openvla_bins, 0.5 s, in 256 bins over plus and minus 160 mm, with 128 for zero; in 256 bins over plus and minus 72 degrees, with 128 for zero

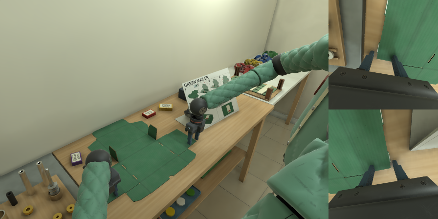R 158 167 1171, -6 87 49, 71 -31 63, 51. L -221 353 856, 2 83 56, 72 -40 57, 51. Base. Camera 770, 2 -85 -53

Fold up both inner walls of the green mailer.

124 124 121 128 128 128 117 133 120 129 128 128 128 116 128 128 128
